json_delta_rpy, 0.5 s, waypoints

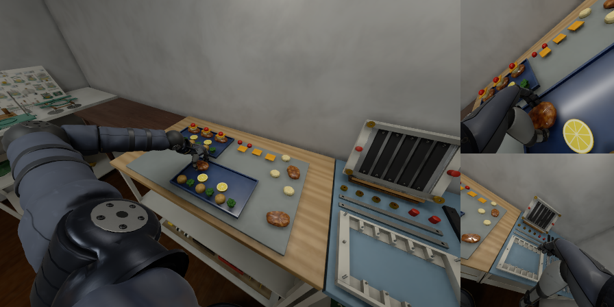R 335 -152 369, 0 0 -100, 100 0 0, 96, tips 15 -12 123, 21 106 124, 4 106 125, -13 107 122, -28 104 102. L 442 524 40, 0 0 -100, -98 -20 0, 50, tips 15 -13 124, 24 -78 125, 6 -78 125, -10 -41 60, -21 -40 54. Base. Camera 115 56 560, 59 50 -64, 65 -76 0

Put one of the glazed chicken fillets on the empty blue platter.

{"right": {"position": {"x": -0.2, "y": -0.3, "z": 0.0}}, "left": {"position": {"x": 0.0, "y": 0.1, "z": -4.8}, "rotation": {"roll": 0.3, "pitch": -0.4, "yaw": 0.0}, "grip": 0.37, "thumb": {"thumb_x": 0.3, "thumb_y": -4.9, "thumb_z": -0.1}, "index": {"index_x": -0.2, "index_y": 3.4, "index_z": -0.3}, "middle": {"middle_x": -0.2, "middle_y": 2.4, "middle_z": -0.4}, "ring": {"ring_x": -0.1, "ring_y": -0.1, "ring_z": -0.1}, "little": {"little_x": 0.8, "little_y": 0.0, "little_z": 0.8}}, "base": {"forward": 0.1, "left": 0.0, "turn_left": 0.0}}
